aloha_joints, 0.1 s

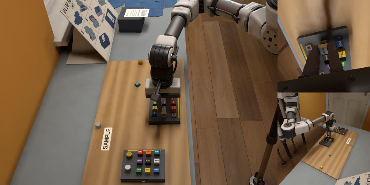R joints 58 87 -93 131 -95 89 -16, 600 48 66, 0 0 -100, 100 -1 0, 17. Torso joints 588. Base. Camera 571 855 885, 10 -73 -67, -99 -5 -9
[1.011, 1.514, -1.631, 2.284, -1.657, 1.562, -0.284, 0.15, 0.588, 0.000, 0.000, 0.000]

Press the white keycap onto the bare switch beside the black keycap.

[1.010, 1.514, -1.631, 2.282, -1.657, 1.562, -0.282, 0.00, 0.588, 0.000, 0.000, 0.000]
